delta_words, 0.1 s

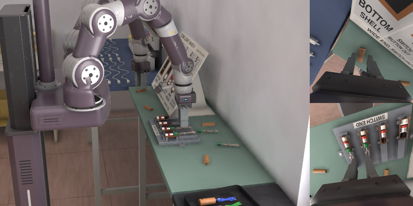R 108 661 1520, 4 100 1, -11 -1 99, 25. L -64 689 2028, 1 100 0, 59 0 -81, 34. Base. Camera 722, 0 36 93, 100 0 0

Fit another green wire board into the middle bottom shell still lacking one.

R right 62 down 1 near 33 cw 7 tipleft 1 L right 1 tipaway 0 B500500500
